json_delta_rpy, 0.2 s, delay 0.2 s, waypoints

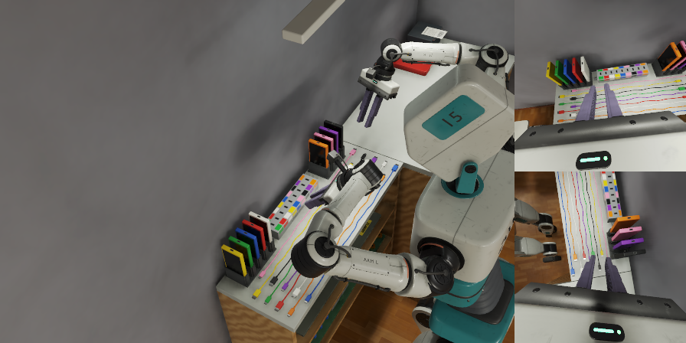R 484 -308 205, 15 35 -92, 95 -30 4, 24. L 444 111 251, 65 0 -76, 0 -100 0, 20. Base. Camera -139 1036 1544, 44 -53 -72, -83 -55 -11

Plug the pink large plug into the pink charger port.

{"right": {"position": {"x": 56.4, "y": -46.3, "z": -58.7}, "rotation": {"roll": -14.3, "pitch": 4.7, "yaw": 10.4}}, "left": {"position": {"x": -2.8, "y": -10.0, "z": -6.0}, "rotation": {"roll": -0.3, "pitch": 0.6, "yaw": 0.0}}}
